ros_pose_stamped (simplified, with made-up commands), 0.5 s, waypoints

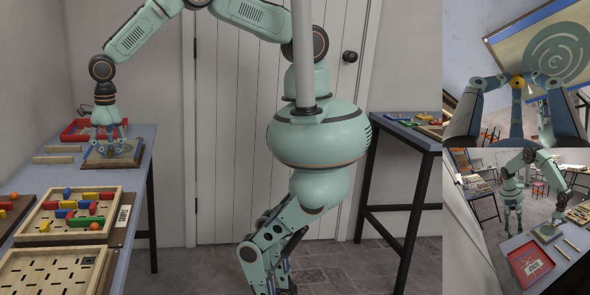R 445 399 49, 0 -1 -100, -38 -92 1, 22, tips 0 -17 146, 17 11 147, -17 10 147. Base. Camera -327 1221 457, 41 -85 -34, -90 -44 2
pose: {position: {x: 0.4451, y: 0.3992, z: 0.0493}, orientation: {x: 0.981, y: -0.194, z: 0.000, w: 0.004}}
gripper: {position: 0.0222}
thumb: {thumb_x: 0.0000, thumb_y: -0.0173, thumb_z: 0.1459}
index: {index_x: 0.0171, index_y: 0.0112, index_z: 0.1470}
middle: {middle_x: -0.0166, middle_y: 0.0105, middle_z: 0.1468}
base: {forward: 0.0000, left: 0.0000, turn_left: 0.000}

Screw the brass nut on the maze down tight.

pose: {position: {x: 0.4460, y: 0.3999, z: 0.0493}, orientation: {x: 0.960, y: -0.279, z: 0.002, w: 0.001}}
gripper: {position: 0.0305}
thumb: {thumb_x: 0.0000, thumb_y: -0.0223, thumb_z: 0.1459}
index: {index_x: 0.0201, index_y: 0.0132, index_z: 0.1460}
middle: {middle_x: -0.0205, middle_y: 0.0115, middle_z: 0.1468}
base: {forward: -0.0001, left: 0.0001, turn_left: 0.000}
